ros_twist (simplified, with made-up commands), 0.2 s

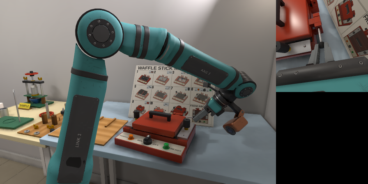R 402 -462 63, 23 64 -74, 94 -35 0, 14. Camera -349 -310 368, 96 14 -24, 14 -99 -2

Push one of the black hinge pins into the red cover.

twist: {linear: {x: 0.008, y: 0.020, z: -0.002}, angular: {x: 0.00, y: 0.00, z: 0.00}}
gripper: {position: 0.000}
